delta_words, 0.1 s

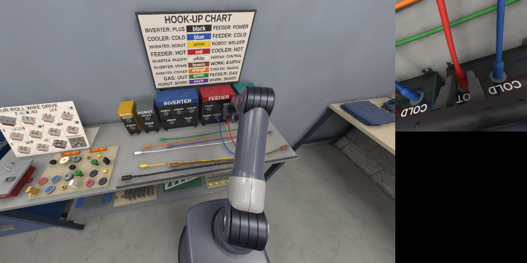R 212 643 716, -8 91 41, -99 -1 -17, 24. Base. Head -8 48. Camera 719, 0 74 67, 100 0 0

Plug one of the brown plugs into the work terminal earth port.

R left 1 near 1 tipaway 0 open 6 B500500500
